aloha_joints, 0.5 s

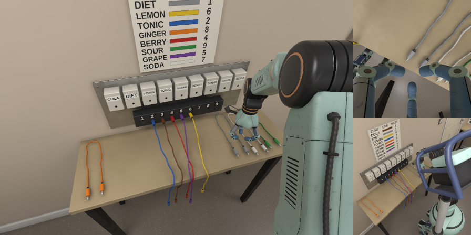R joints 26 28 96 2 52 61, 428 -227 930, -9 0 -100, 3 -100 -1, 30, tips 0 -23 133, 20 11 133, -20 11 133. Torso joints 262. Base. Camera 52 187 1515, 69 -20 -69, -28 -96 0
[0.456, 0.497, 1.682, 0.034, 0.915, 1.069, 0.21, 0.000, -0.023, 0.133, 0.020, 0.011, 0.133, -0.020, 0.011, 0.133, 0.262, 0.000, 0.000, 0.000]

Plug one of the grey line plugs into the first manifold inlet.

[0.451, 0.536, 1.670, 0.053, 0.863, 1.068, 0.21, 0.000, -0.023, 0.133, 0.020, 0.011, 0.133, -0.019, 0.011, 0.133, 0.262, 0.000, 0.000, 0.000]
